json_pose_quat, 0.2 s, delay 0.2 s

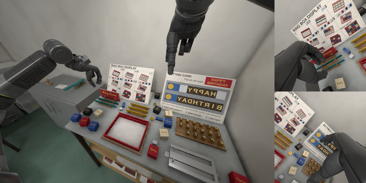R 437 -2 439, 0 -1 -100, 100 0 0, 96, tips 15 -12 123, 24 105 124, 6 106 125, -10 40 66, -21 39 59. L 498 376 280, 2 0 -100, -100 10 -2, 19, tips 15 -29 125, 24 -62 126, 6 -64 125, -10 -40 66, -21 -39 59. Base. Head 15 31. Camera 115 25 543, 79 22 -58, 26 -97 -2
{"right": {"position": [0.437, -0.002, 0.439], "rotation": [0.002, 0.707, 0.707, -0.001], "gripper": 0.096, "thumb": [0.015, -0.012, 0.123], "index": [0.024, 0.105, 0.124], "middle": [0.006, 0.106, 0.125], "ring": [-0.010, 0.040, 0.066], "little": [-0.021, 0.039, 0.059]}, "left": {"position": [0.498, 0.376, 0.280], "rotation": [0.009, -0.672, 0.740, -0.008], "gripper": 0.019, "thumb": [0.015, -0.029, 0.125], "index": [0.024, -0.062, 0.126], "middle": [0.006, -0.064, 0.125], "ring": [-0.010, -0.040, 0.066], "little": [-0.021, -0.039, 0.059]}, "base": [0.000, 0.000, 0.000], "head": [0.259, 0.544]}

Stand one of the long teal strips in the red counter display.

{"right": {"index": [0.023, 0.106, 0.124], "ring": [-0.010, 0.040, 0.067], "little": [-0.021, 0.039, 0.060]}, "left": {"position": [0.538, 0.401, 0.208], "rotation": [0.011, -0.657, 0.753, -0.015], "gripper": 0.009, "thumb": [0.015, -0.031, 0.124], "index": [0.024, -0.060, 0.125], "middle": [0.006, -0.061, 0.125], "ring": [-0.010, -0.040, 0.065], "little": [-0.022, -0.039, 0.059]}}
